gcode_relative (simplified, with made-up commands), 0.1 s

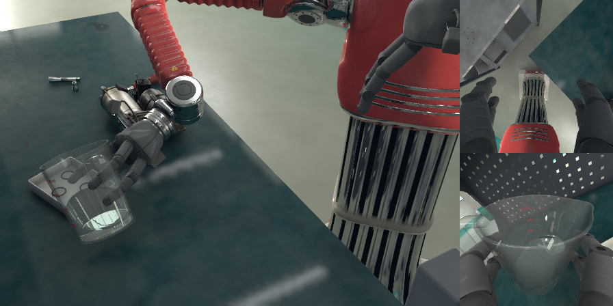R 553 -519 128, 85 -41 -33, -52 -70 -49, 113, tips 18 -62 147, 18 67 147, -18 61 147, -18 -60 147. L 507 -24 353, 0 0 -100, 0 -100 0, 126, tips 18 74 147, 18 -74 147, -18 -74 147, -18 74 147. Camera 1117 -102 685, -77 -23 -59, -29 96 0

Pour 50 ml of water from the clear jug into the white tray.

T1 G91 G1 X-6.5 Y-5.7 Z-0.9 A2.8 B-1.7 C-1.5 S98.3
